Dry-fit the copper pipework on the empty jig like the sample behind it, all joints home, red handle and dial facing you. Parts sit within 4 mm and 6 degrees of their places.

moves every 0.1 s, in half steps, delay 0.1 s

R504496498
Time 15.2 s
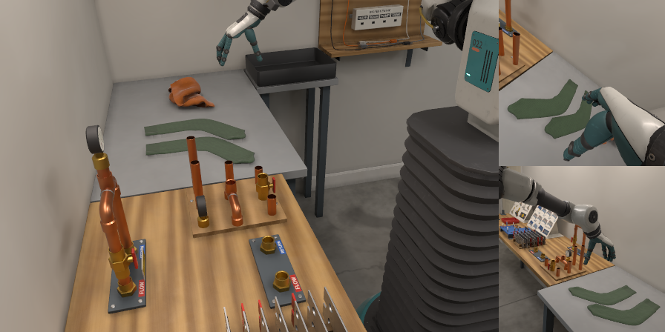C531 R488595567500600500402500481096t515488623i521606624m504606625r487607622l472604602e589521575

B499500504
B495499513
B490497526
B485496540
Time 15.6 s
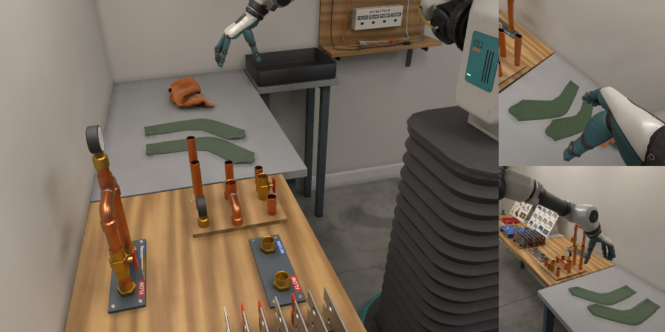C531 R486595563500600500402500479096t515488623i521606624m504606625r487607622l472604602e588521575

B481495552
B477494562
B475493569
B473492575
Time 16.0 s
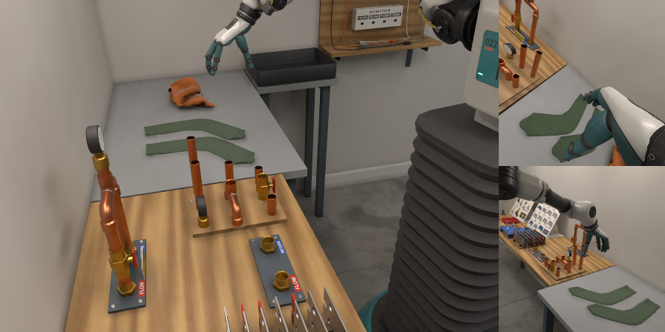C531 R481595543500600500407500464096t515488623i521606624m504606625r487607622l472604602e580521571

B472491579
B472491579
B472492577
B473492575
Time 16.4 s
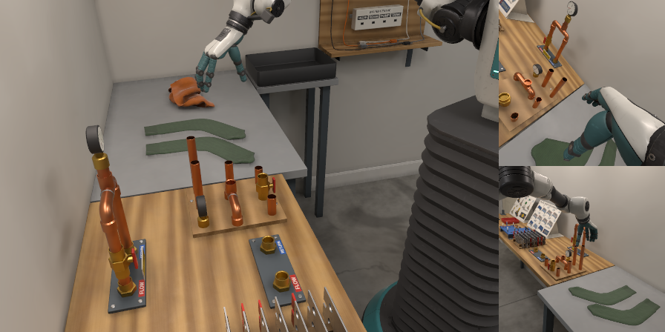C531 R478595512500600500417500444096t515488623i521606624m504606625r487607622l472604602e568521561

R506496498 B476493567
B479494559
B483495547
B487496536
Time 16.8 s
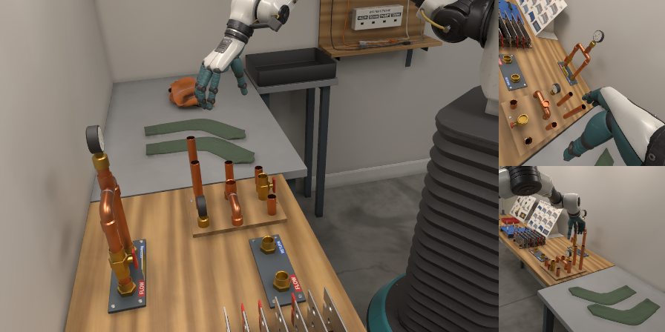C531 R482595487500600500429500430096t515488623i521606624m504606625r487607622l472604602e560521551

B492498522
B497500509
hold
hold
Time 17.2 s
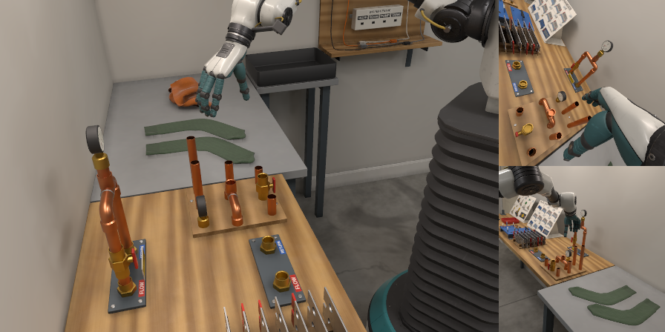C531 R483595480500600500433500426096t515488623i521606624m504606625r487607622l472604602e558521547

hold
hold
hold
hold
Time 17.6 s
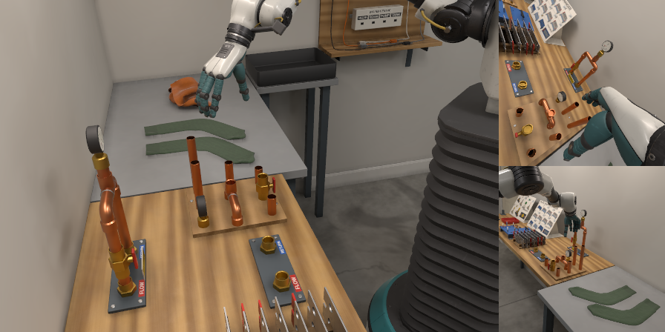C531 R483595479500600500433500426096t515488623i521606624m504606625r487607622l472604602e558521547

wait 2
R504498500
R506500504
R510506509501500497500
R515512515503500497500
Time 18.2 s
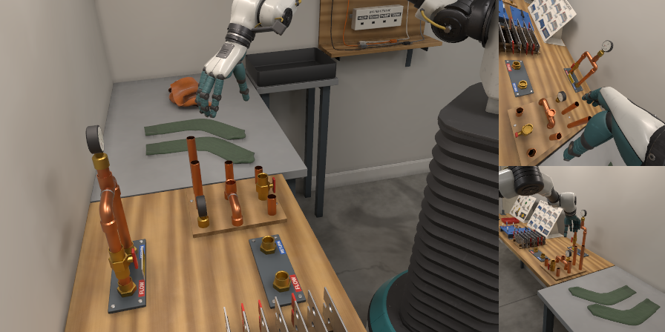C531 R483595480500600500433500426096t515488623i521606624m504606625r487607622l472604602e558521547

R519520520504498494500
R524528525504498494500
R528532525505498491500
R533536525505496491500
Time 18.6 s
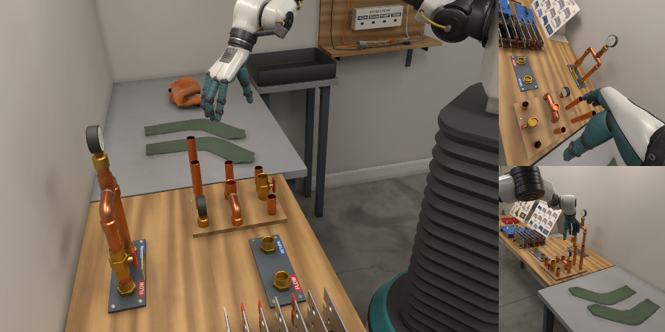C531 R486599483504600502434504425096t515488623i521606624m504606625r487607622l472604602e558527552

R535538522507496491500
R538544518508496492500
R540544511507496495500
R541542504505494496500
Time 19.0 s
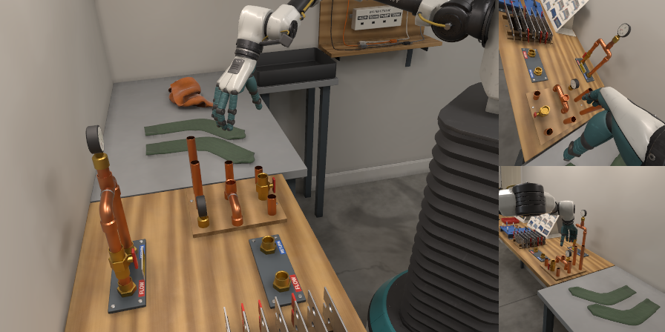C531 R492607488509599506436511424096t515488623i521606624m504606625r487607622l472604602e558539560

R540538496505494496500
R538534488506496498500e506588508
R537528480504496500500e507596501
R536522472
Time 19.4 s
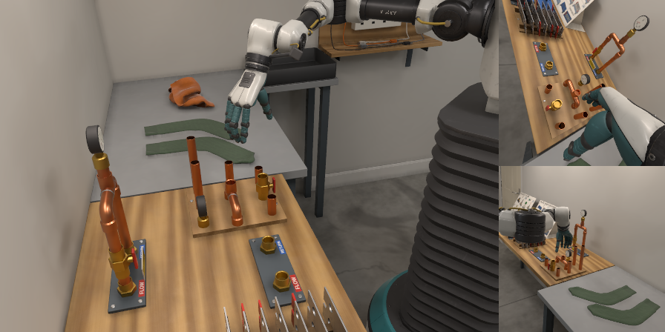C531 R499615488512599510438515423096t515488623i521606624m504606625r487607622l472604602e559559565

R534516468502498504500
R532510467502500506500
R529504466501500506500
R526498465500502504500
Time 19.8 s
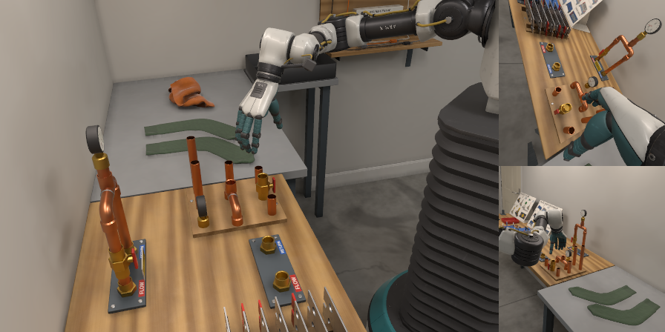C531 R505619482509599511439514422096t515488623i521606624m504606625r487607622l472604602e560579562

R524494464498504505500
R521492467498504505500
R517490473498502505500
R515490478499502503500
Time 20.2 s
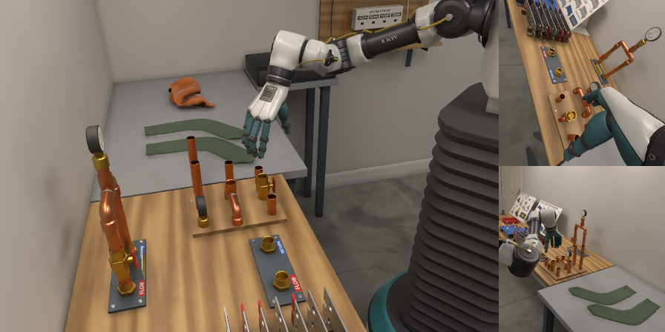C531 R509619476506599510437511423096t515488623i521606624m504606625r487607622l472604602e561594555

R513490484499502503500
R509494490
R504494494
hold
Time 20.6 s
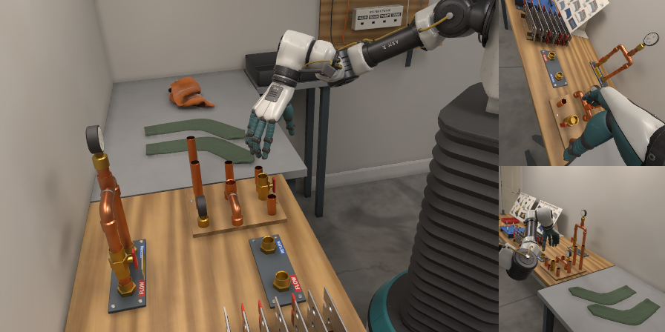C531 R511618473504599509436510424096t515488623i521606624m504606625r487607622l472604602e562600550

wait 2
R504498498
hold
R506496498
R506494498
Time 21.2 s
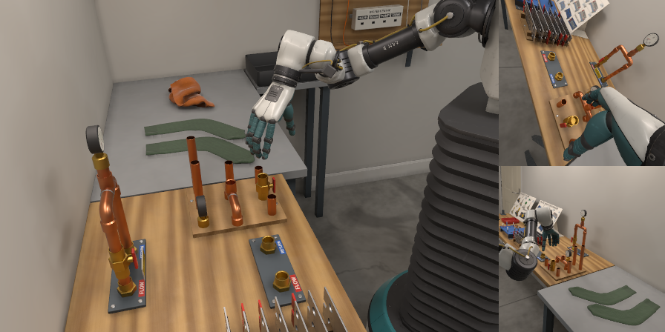C531 R511618472504599509436510424096t515488623i521606624m504606625r487607622l472604602e562600550

hold
hold
hold
R499504492t500504501i500496501m500495500r500495500l500497502
R497512482498502501500t500508502m500498500r500494500l500496502
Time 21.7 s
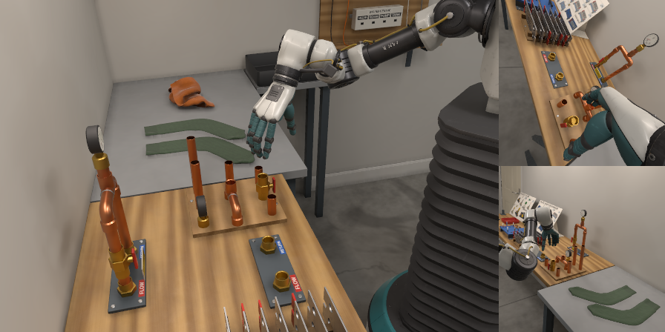C531 R512618472504599509436510424096t515488623i521605624m504606625r487607622l472604602e562600550

R493528464496506502500t500503501m500496500r500496500l500497502
R488540451493510505500t500512500i500487500m500488500r500488500l500492504
R486556441492514506500t500511500r500488500l500494503
R486564443490516507500i500489500m500488500r500489500l501491504
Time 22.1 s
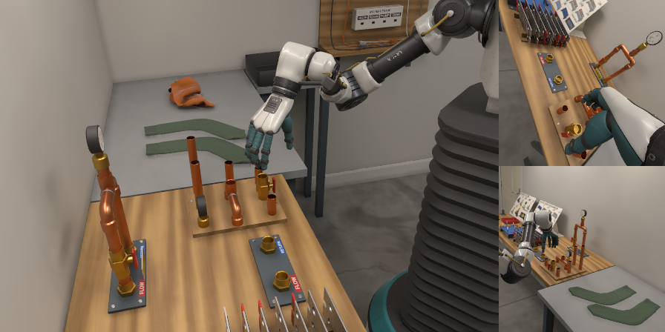C531 R509624465503600506432506426081t515499625i521594626m504596625r488595622l472597606e566612538

R490564452492514506500t500509500i500489500m500488500r500488500l501489502
R493556468493510505500t500511500i500488500m500488500r500488500l500489502
R497542482497506503500t500511500i500489500m500488500r500488500l500487500
R501528491t500509500i500495500m500493500r500495500l500490500
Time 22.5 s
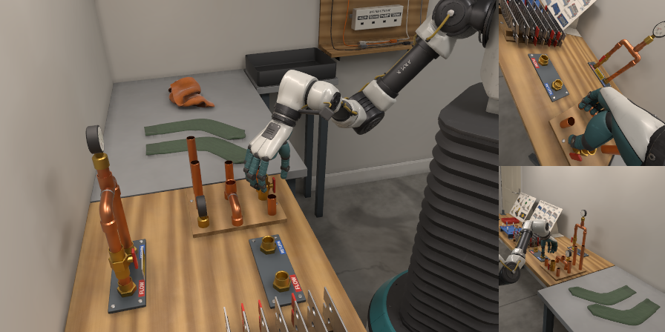C531 R507636456501600500427501432054t515512625i521579626m504581625r488580622l472584609e574624523

R503512497t500508500i500495500m500495500r500495500l500496500
Rt500502500m500496500l500498500
Rt500501500m500499500
Rt500508498i500494499m500497499
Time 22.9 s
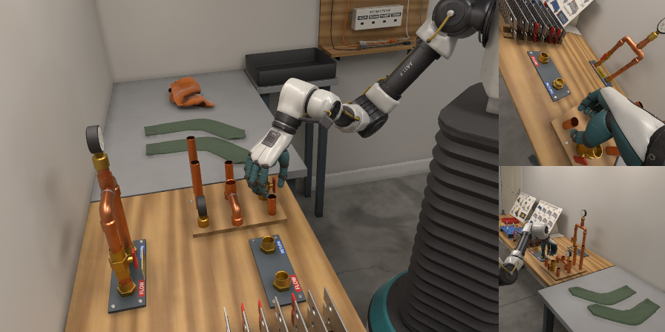C531 R507639456500600500426500433040t515519625i521573626m504574625r488574622l472576609e577626522

Rt500501500i500499500m500499500
Rt500501500i500501500
Rt500498500
Rt500499500
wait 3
R501494502
hold
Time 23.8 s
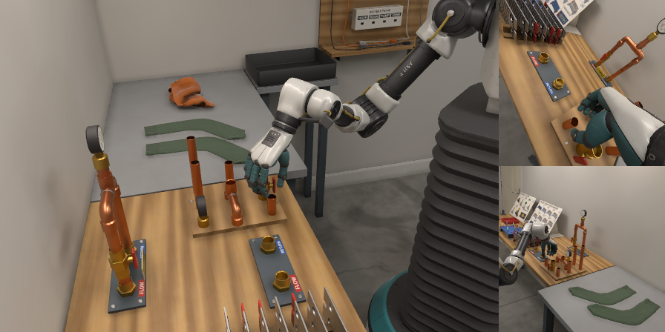C531 R507639456500600500426500433037t515521624i521573625m504573625r488573622l472576609e577626522

hold
R502496499
hold
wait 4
R504506498t500501500i500499500r500499500l500499500
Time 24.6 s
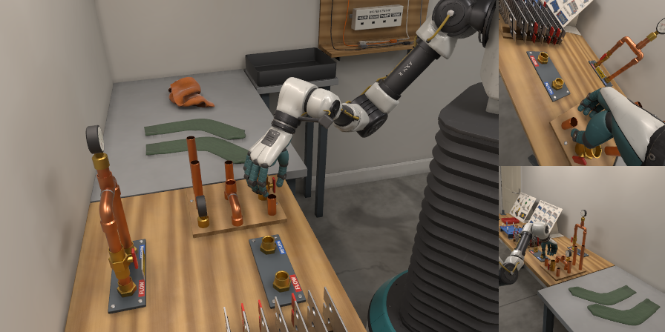C531 R507639456500600500426500433037t515521624i521573625m504573625r488573622l472576609e576625522

R506516498r500498500l500498500
R506530499t500505499i500497499m500498499
R506536499t500501500i500499500m500499500r500498500l500498500
R504534500t500504500i500498500m500499500
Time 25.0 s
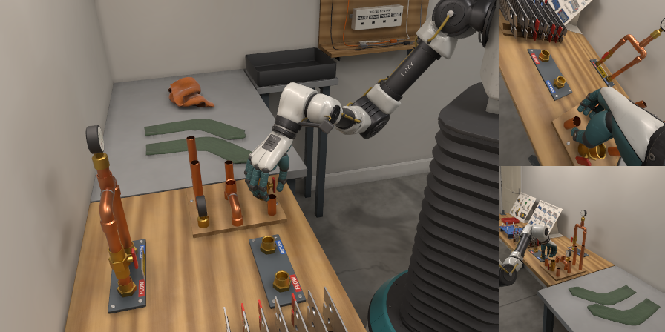C531 R507643456500600500426500433033t515523624i521571625m504572625r488572622l472574609e578626522

R502526499t501507499i500497500m500498500
R502512499t500499500i500501500m500501500
Rt500497500i500501500m500499500
hold
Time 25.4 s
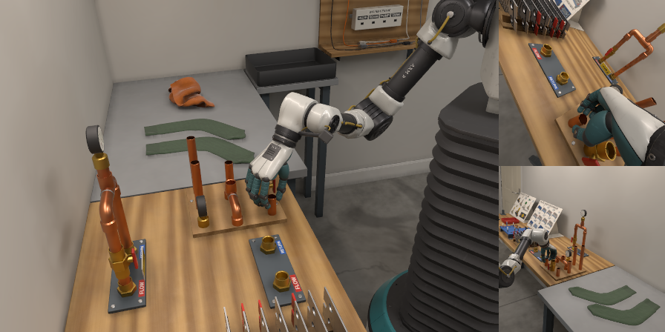C531 R507648456500600500426500433030t515526624i521570625m504571625r488571622l472573609e580628522

Rt500503500i500496500m500495500r500495500l500495500
hold
Ri500496500m500495500r500495500l500495500
Rt500503500i500496500m500495500r500495500l500495500
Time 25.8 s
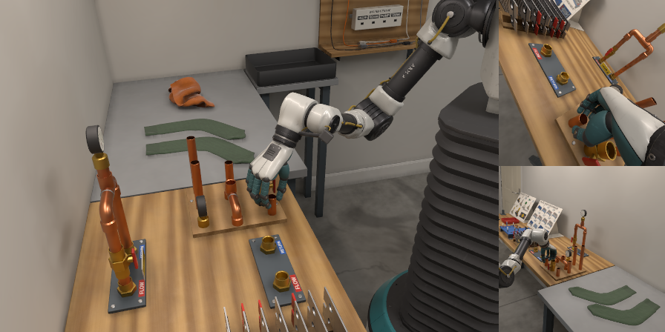C531 R507648456500600500426500433025t515527624i521567625m504567625r488566622l472569609e580628522

Ri500496500m500495500r500495500l500495500
Rt500503500i500496500m500495500r500494500l500495500
Rt500503500i500496500m500495500r500494500l500495500
Rt500503500i500496500m499500500r500494500l500495500
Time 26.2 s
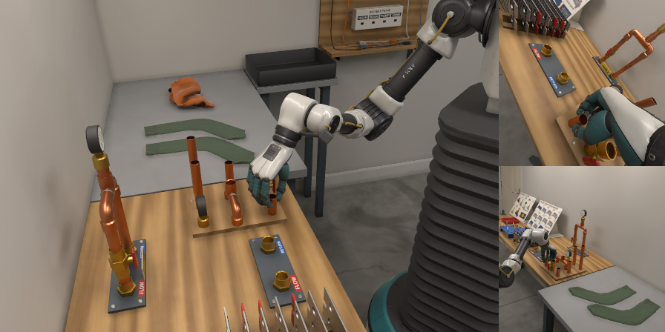C531 R507648456500600500426500433018t516529624i521563625m504562625r488560622l472563609e580628522

Rt499498500i500497500m500501499r500494500l500495500
Rt500504499i500499499m500498499r500499500l501498500
Rt500509498i500497499m501496499
Rt501507498i500499499
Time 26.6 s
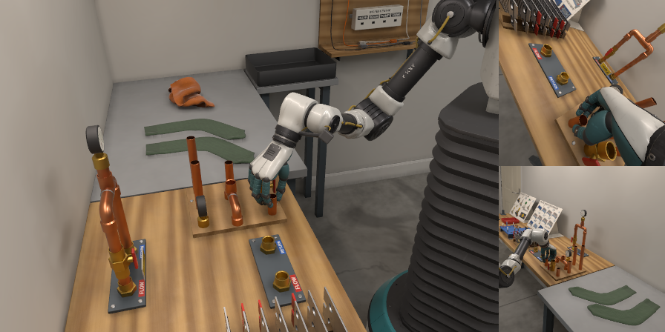C531 R507648456500600500426500433017t515529624i521561625m504561625r488555622l472558609e580628522

R503494501t500506498i500497499m500497499
R503484501t500506499
R503474501t500506499
R502466499m500496499
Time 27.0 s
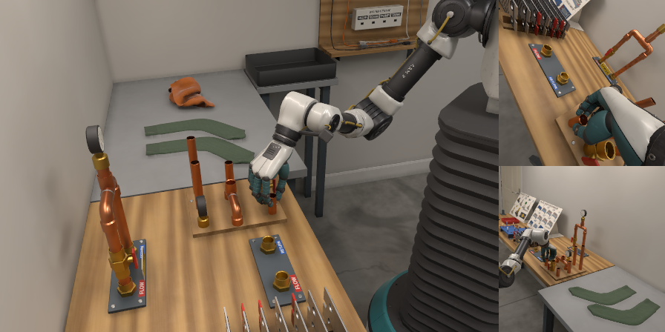C531 R507647456500600500426500433016t516531624i521561625m504562626r488556622l473558609e580628522

R502466499
R502474499
hold
hold
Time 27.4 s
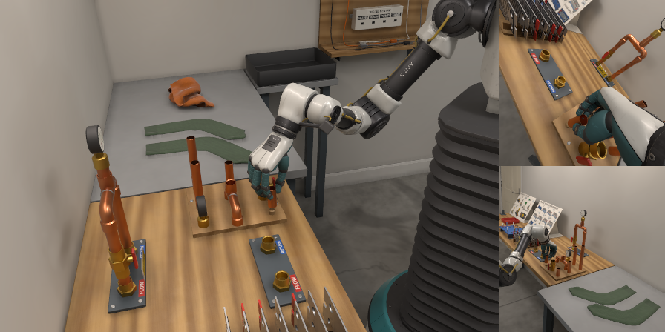C531 R507642456500600500426500433015t516531624i521561625m503561626r488556622l473558609e578626522

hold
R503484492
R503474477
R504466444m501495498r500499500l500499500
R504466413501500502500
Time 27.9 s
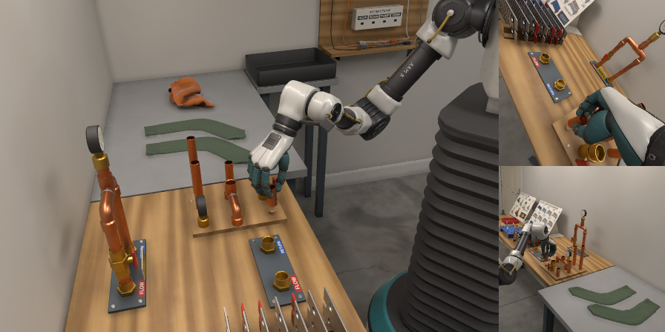C531 R507640453500600500426500433015t516531624i521561625m503561626r488556622l473558609e578626519

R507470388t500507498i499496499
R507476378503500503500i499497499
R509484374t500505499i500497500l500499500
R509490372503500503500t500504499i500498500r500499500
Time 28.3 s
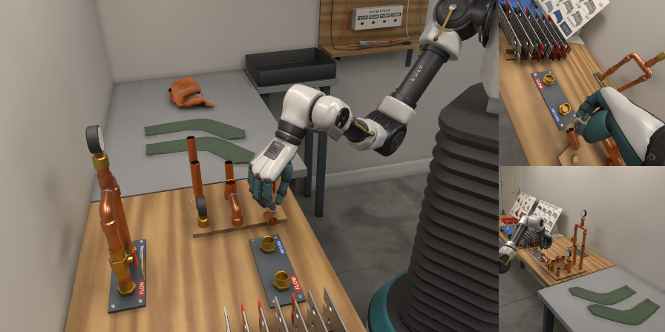C531 R508635432500600501426500433005t516537622i520558624m504557624r488555622l473557609e581625494

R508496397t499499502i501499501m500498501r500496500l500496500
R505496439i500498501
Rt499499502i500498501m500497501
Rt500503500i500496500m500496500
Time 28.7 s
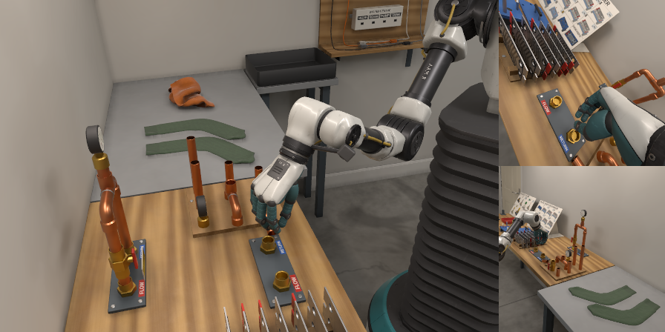C531 R508635415499600503426501433004t515537624i521556625m504555625r488552622l473553609e584618474

R503496501t500505500i500495500m500496500
R503496501t500498500i500503500m500504500r500507500l500505500
R503494507503502501500t500497500
R502492521508506503500t500494500i500508500m500508500r500508500l500506500
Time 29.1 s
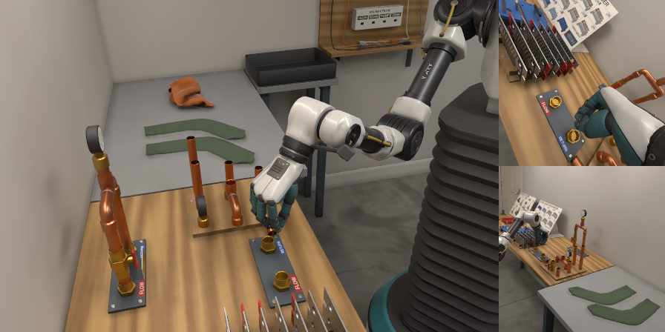C531 R508634415499600502426500433000t515539624i521554626m504554625r488554622l473555609e584618474

R501496532515512509500t500494500i500507500m500507500r500506500l500507500
R499502538523516512500t500493500i500506500m500506500r500506500l500507500
R500508537528522514500t500493500i500506500m500506500r500507500l500508500
R500508535530524515500t500494500i500506500m500506500r500506500l500507500
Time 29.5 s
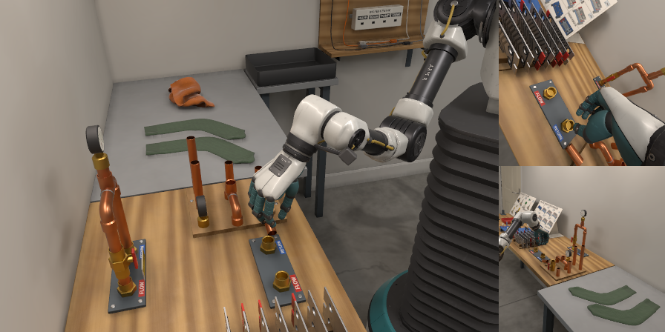C531 R508635422494599513421503439016t515531624i521562625m504563625r488563622l473564609e586619474

R501510532531524517500t500493500i500507500m500507500r500507500l500508500
R501512532532524519500t500494500i500506500m500506500r500505500l500506500
R500514530531524517500t500494500i500506500m500506500r500506500l500506500
R500516530531524517500
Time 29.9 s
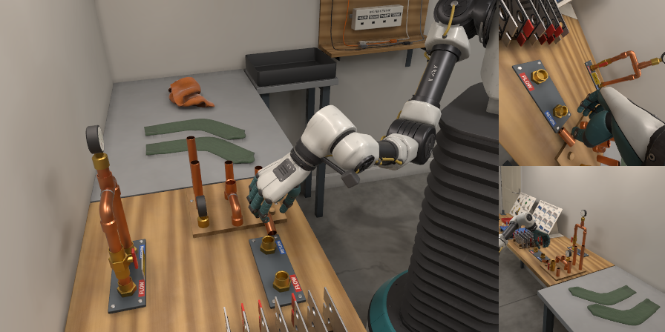C531 R507637429487593535411505454032t515524624i521570625m504571625r488571622l473573609e591620471

R499518529531524517500
R499524529531524517500
R497528529529522516500
R498530527525518513500
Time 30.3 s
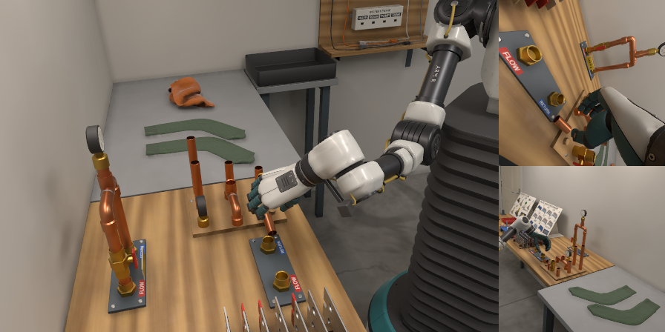C531 R506641435485582555405503470038t515521624i521573625m504574625r488574622l473575609e593619469

R500530522517512510500
R502526514509506505500
R503514507
R503504503500502500500
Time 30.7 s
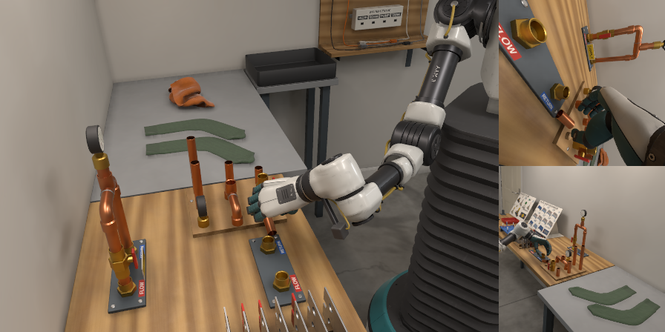C531 R506647439485575564403500477038t515521624i521573625m504574625r488574622l473575609e593620469

hold
hold
hold
R502508499
R500520500498500501500
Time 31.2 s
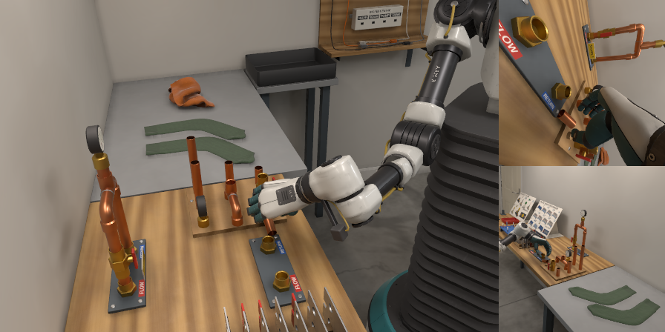C531 R506648440485575564402500478038t515521624i521573625m504574625r488574622l473575609e593620469

R501532502
R503536501
R503536501
R503528501
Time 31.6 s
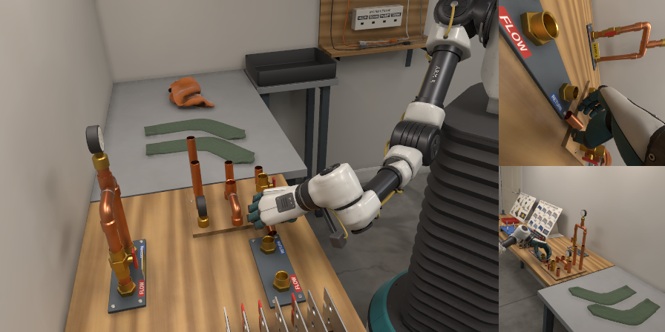C531 R506653440485576564402500478038t515521624i521573625m504574625r488574622l473575609e593620470

R503516501
hold
hold
R502498499499498498500t500505500i500495500m500496500r500494500l500495500
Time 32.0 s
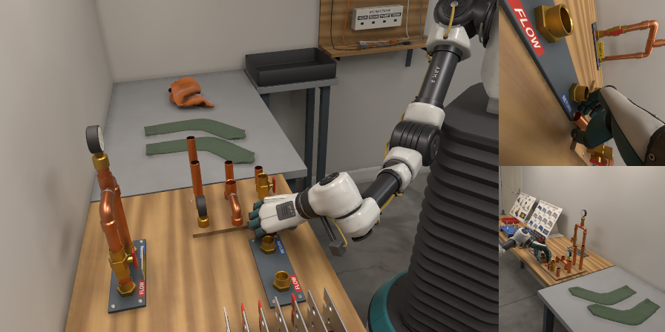C531 R506658440485576564402499478038t515521624i521573625m504574625r488574622l473575609e593621470

hold
Rt500505500m500496500r500494500
R503498501500500500500t500504500i501494500m500496500r500494500l500495500
Rt500504500m500496500r500494500l500495500
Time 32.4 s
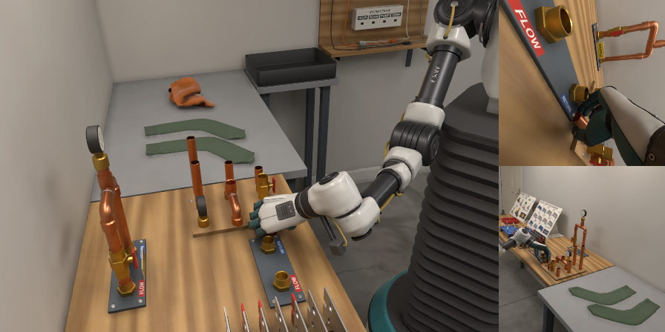C531 R505658439485576563403500477029t515526624i520570626m504569625r488567622l472571609e593621470

Rt500504500i500494500m500496500r500494500l500495500
Rt500504500i500493499m500496500r500494500l500495500
Rt500504500i500493499m500496500r500494500l500495500
Rt500499500i500498500m500495500r500494500l500495500
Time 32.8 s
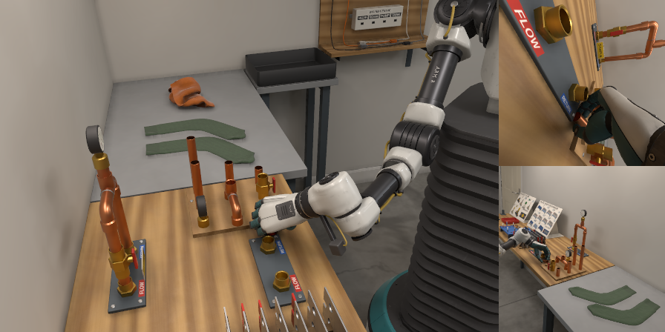C531 R505658439485576563403500477020t515530624i521564626m504564625r488560622l472564609e593621470

Rt500501500m499500500r500499500
Rt501507498i500497499r500501500
Rt501513496i500494498m500500499r500503500
Rt501515496i500493498m500497499r500501500
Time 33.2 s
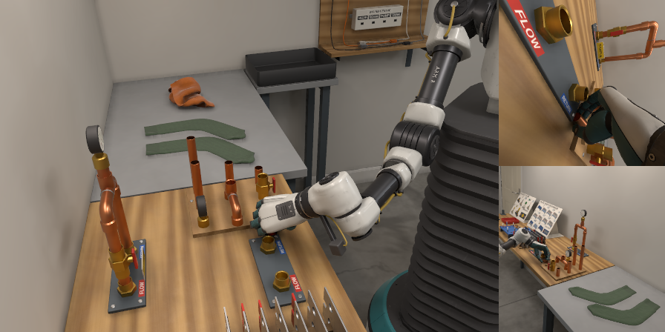C531 R505658439485576563403500477019t515529625i521563626m504563625r487558622l472560609e593621470

R503488501t500512497i500492498r500498499
R503478501r500497499
R503466501t500509498r500498499
R504460500t500507498i500494498
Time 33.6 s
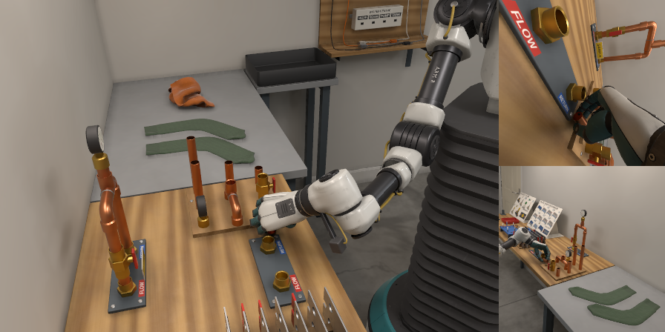C531 R505656440485576563403500477016t515532624i521563626m503564625r487557621l472560609e593621470

R504460498
R502466499
R502480499
hold
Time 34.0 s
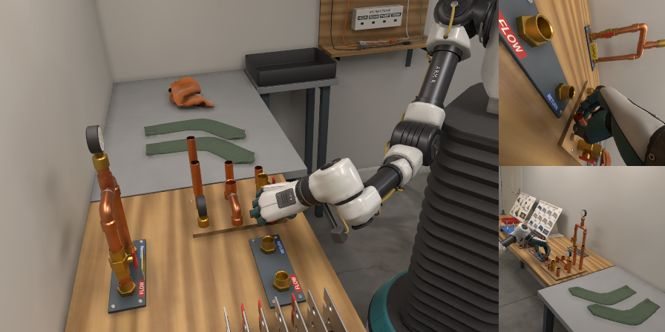C531 R506649440485576563403500477017t515531624i521562625m503563625r487557621l472560609e593620470

hold
R503496501
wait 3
R503486497498500501500
R502474490493500499500
R505464481483500496500
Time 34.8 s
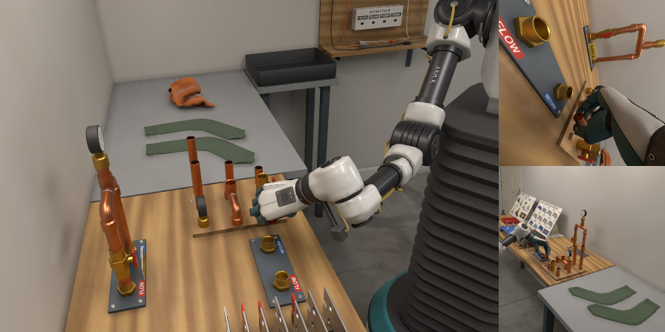C531 R506648439485576563403500477017t515531624i521562625m503563625r487557621l472560609e593620470

R504464474472502495500
R505468472464502492500
R503470471459502491500
R503476472459500491500
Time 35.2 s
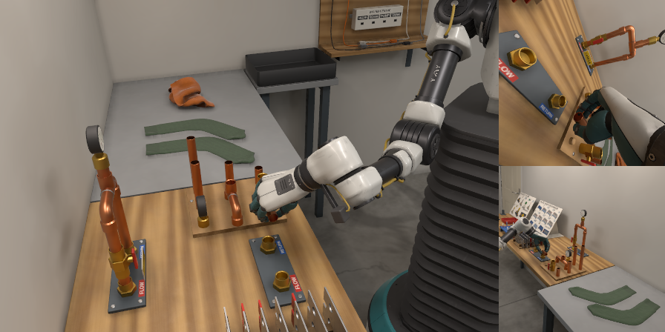C531 R506643434489588547402500478017t515531624i521562625m503563625r487557621l472560609e592619468

R504478474457500492500
R505482476459500491500
R503482477459502491500
R503484477459502489500
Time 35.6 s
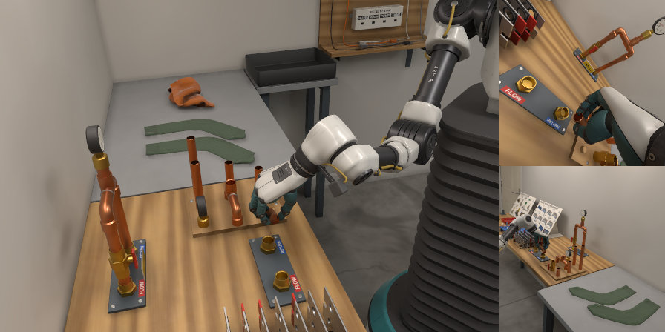C531 R507640428495598522402499478017t515531624i521562625m503563625r487557621l472560609e591620470

R504486479457502490500
R504488479459500491500
R504488479459500491500
R504488479459500491500
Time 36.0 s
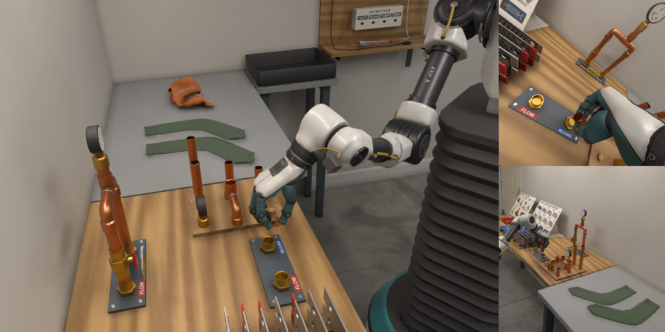C531 R507638422501600494402500479017t515531624i521562625m503563625r487557621l472560609e589621475

R504490479457502492500
R503490477457502492500
R503492477457502490500t502508498i499496499
R503492477459500489500
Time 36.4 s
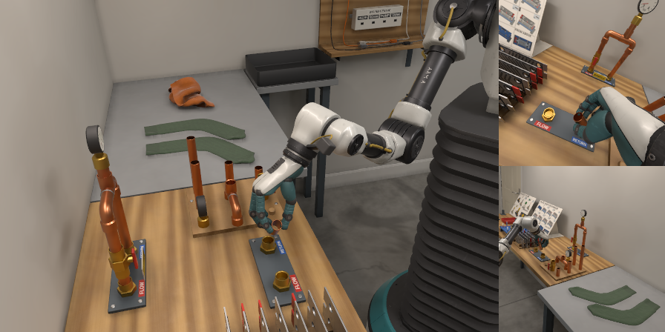C531 R507637417507594467402500480017t515531624i521562625m503563625r487557621l472560609e588624481

R505494476459500491500
R503494472459500491500
R505498470457502492500
R504498468457502492500
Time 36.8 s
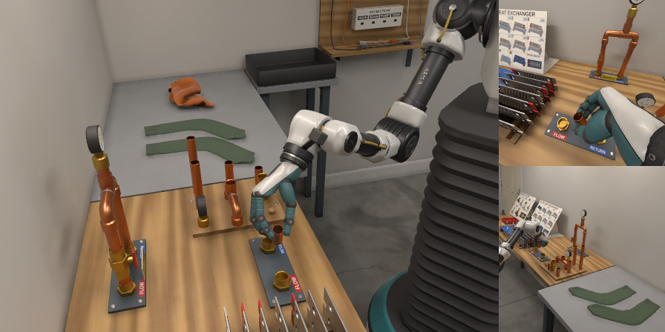C531 R508636411512581443402501480017t516531624i521562625m503563625r487557621l472560609e587627487

R507502465459502491500
R506502463462500492500t499508498
R506508463466500493500
R506514469479500496500i500495499
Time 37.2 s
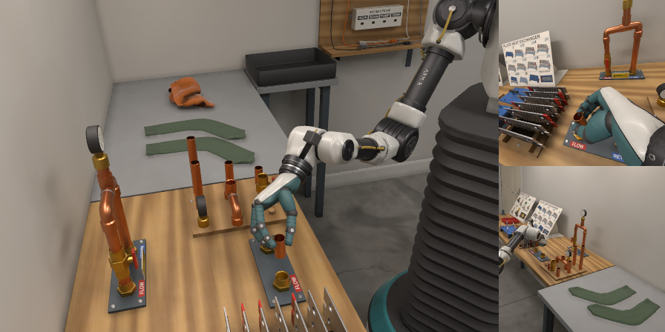C531 R508636403516562423402501481017t515531624i521562625m503563625r487557621l472560609e588629491

R505518476
R504510485
R504502494
hold
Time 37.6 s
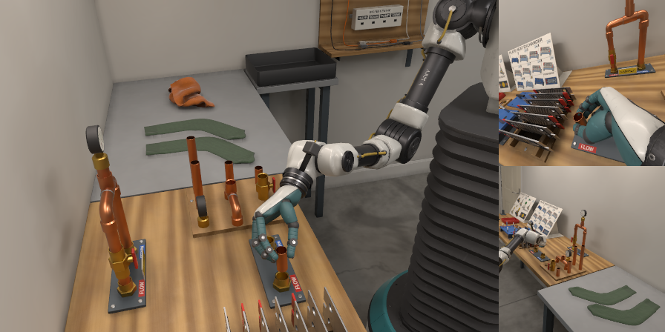C531 R509639399516557420402501481017t515531624i521562626m503563625r487557621l472560609e589629489

hold
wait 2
R502502499
R502506499
R503508497
